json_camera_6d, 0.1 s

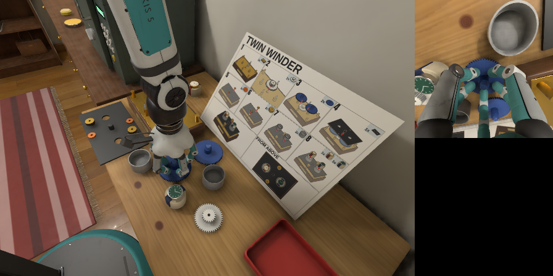R -91 70 570, -5 65 76, 61 -58 54, 36, tips 0 -26 147, 25 -8 147, 15 21 146, -16 21 147, -25 -8 147. Camera 505, 5 -65 -76
{"arm": {"position": [-0.091, 0.070, 0.570], "rotation": [-0.792, -0.489, 0.367, 0.609, -0.579, 0.543], "gripper": 0.036, "thumb": [0.000, -0.026, 0.147], "index": [0.025, -0.008, 0.147], "middle": [0.015, 0.021, 0.146], "ring": [-0.016, 0.021, 0.147], "little": [-0.025, -0.008, 0.147]}}

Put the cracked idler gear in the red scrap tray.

{"arm": {"position": [-0.090, 0.062, 0.560], "rotation": [-0.792, -0.489, 0.367, 0.609, -0.579, 0.542], "gripper": 0.036, "thumb": [0.000, -0.026, 0.147], "index": [0.024, -0.008, 0.146], "middle": [0.015, 0.021, 0.146], "ring": [-0.015, 0.021, 0.146], "little": [-0.025, -0.008, 0.146]}}
